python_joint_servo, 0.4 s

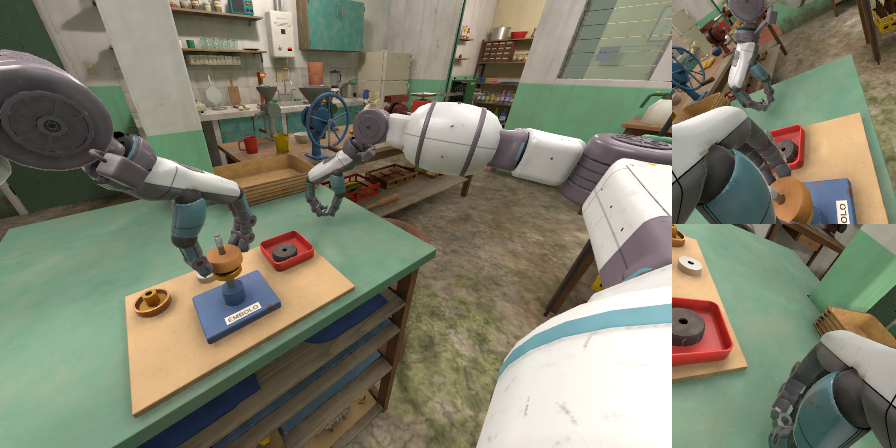R joints -27 92 68 104 101 -58 -16, 674 -523 54, 0 0 -100, 87 50 0, 10, tips 21 41 153, 30 74 154, 6 70 154. L joints 127 21 -74 111 88 -69 15, 589 -195 140, 0 1 -100, -23 97 1, 49, tips 21 -22 153, 30 -91 154, 6 -91 154. Torso joints 282. Base. Camera 236 -68 394, 56 -64 -52, -75 -66 0
right.servo_j([-0.471, 1.610, 1.184, 1.821, 1.771, -1.019, -0.279])
right.gripper.move(0.010)
right.move_thumb(0.021, 0.041, 0.153)
right.move_index(0.030, 0.074, 0.154)
right.move_middle(0.006, 0.070, 0.154)
left.servo_j([2.220, 0.362, -1.299, 1.939, 1.528, -1.205, 0.266])
left.gripper.move(0.049)
left.move_thumb(0.021, -0.022, 0.153)
left.move_index(0.030, -0.091, 0.154)
left.move_middle(0.006, -0.091, 0.154)
torso.move(0.282)
base.move(0.000, 0.000, 0.000)

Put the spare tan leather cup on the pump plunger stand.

right.servo_j([-0.469, 1.609, 1.187, 1.822, 1.771, -1.023, -0.278])
right.gripper.move(0.000)
right.move_thumb(0.024, 0.055, 0.149)
right.move_index(0.029, 0.063, 0.150)
right.move_middle(0.006, 0.067, 0.153)
left.servo_j([2.202, 0.370, -1.330, 1.953, 1.498, -1.175, 0.270])
left.gripper.move(0.035)
left.move_thumb(0.022, -0.030, 0.152)
left.move_index(0.030, -0.086, 0.154)
left.move_middle(0.006, -0.087, 0.153)
torso.move(0.281)
